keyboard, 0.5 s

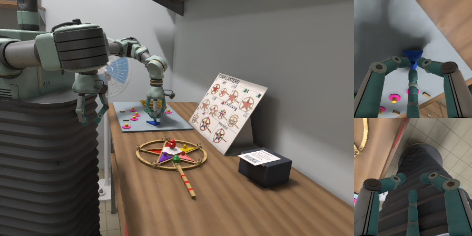R -271 269 846, 0 100 0, -96 0 -28, 31, tips 0 -24 147, 20 12 146, -21 12 146. L -84 365 1260, 0 100 0, 2 0 -100, 17, tips 0 16 146, 14 -8 145, -14 -8 145. Base. Camera 418, 2 28 96, 100 -6 0

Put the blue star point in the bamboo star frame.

L> f8 z4 thumb 0 2 1 index 3 -2 1 middle -2 -1 1
